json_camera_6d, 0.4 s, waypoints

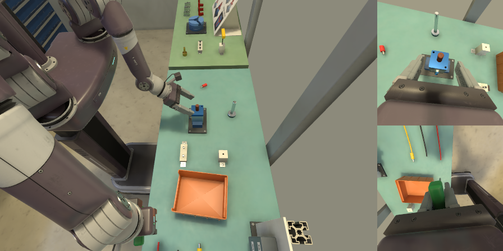R -111 253 450, 6 53 85, -99 11 0, 24. L 8 -93 791, 78 35 52, -3 85 -52, 80. Base. Camera 1602, -6 -53 -85
{"right": {"position": [-0.111, 0.253, 0.450], "rotation": [0.099, 0.841, -0.531, -0.993, 0.115, -0.004], "gripper": 0.024}, "left": {"position": [0.008, -0.093, 0.791], "rotation": [0.626, -0.388, -0.677, -0.034, 0.853, -0.520], "gripper": 0.080}, "base": [0.000, 0.000, 0.000]}

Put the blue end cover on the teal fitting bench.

{"right": {"position": [-0.112, 0.252, 0.450], "rotation": [0.101, 0.842, -0.530, -0.993, 0.115, -0.007], "gripper": 0.000}, "left": {"position": [0.041, -0.077, 0.817], "rotation": [0.628, -0.385, -0.677, -0.034, 0.855, -0.518], "gripper": 0.080}, "base": [0.000, 0.000, 0.000]}
